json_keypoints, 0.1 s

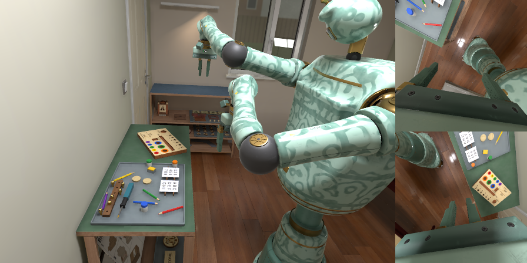R 420 -461 517, 0 -1 -100, 99 -16 0, 24. L 322 -38 347, 1 0 -100, -96 -28 -1, 104. Base. Camera 500 701 735, -5 -91 -41, -100 3 6
{"right": {"points": [419.8, -459.8, 636.6, 397.6, -457.4, 516.6, 441.6, -464.3, 516.5]}, "left": {"points": [320.7, -38.3, 466.7, 262.1, -55.4, 346.3, 381.3, -21.2, 347.2]}, "base": [0.0, 0.0, 0.000]}

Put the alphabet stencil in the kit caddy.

{"right": {"points": [421.1, -461.0, 635.7, 398.8, -458.4, 515.8, 442.7, -465.4, 515.7]}, "left": {"points": [321.9, -39.4, 466.4, 263.1, -56.4, 346.0, 382.3, -22.2, 346.9]}, "base": [19.8, -21.1, 0.006]}
